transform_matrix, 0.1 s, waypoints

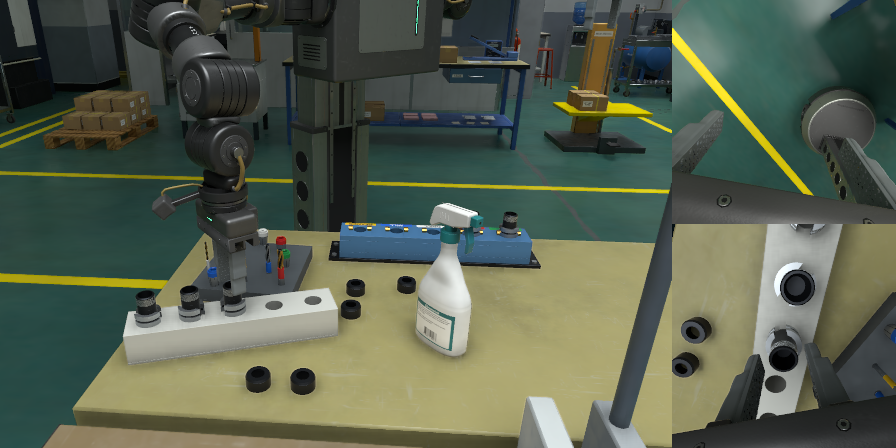R 458 -626 107, 0 0 -100, -100 2 0, 40. L 375 510 441, 0 0 -100, 0 -100 0, 110. Base. Camera 1114 -931 503, -73 56 -39, 61 79 0
right matrix: -0.021 -1.000 0.003 0.458 -1.000 0.021 -0.002 -0.626 0.002 -0.003 -1.000 0.107; gripper: 0.040
left matrix: 1.000 0.000 0.000 0.375 0.000 -1.000 -0.001 0.510 0.000 0.001 -1.000 0.441; gripper: 0.110
base: 0.000 0.000 0.000

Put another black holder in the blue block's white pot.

right matrix: -0.022 -1.000 0.005 0.458 -1.000 0.022 -0.003 -0.626 0.002 -0.005 -1.000 0.091
left matrix: 1.000 -0.001 0.000 0.375 -0.001 -1.000 -0.001 0.510 0.000 0.001 -1.000 0.441
base: 0.000 0.000 -0.001
